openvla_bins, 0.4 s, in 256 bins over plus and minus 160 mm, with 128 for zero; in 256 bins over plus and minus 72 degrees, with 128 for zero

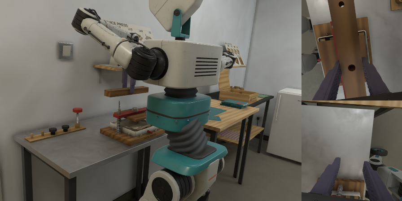R 153 -80 1431, -7 98 21, 71 20 -67, 50. L -118 -55 1213, -8 98 21, -77 -19 61, 44. Base. Camera 450, 7 -97 -21

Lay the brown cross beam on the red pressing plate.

128 128 128 128 128 128 100 158 132 133 128 128 128 67 128 128 128
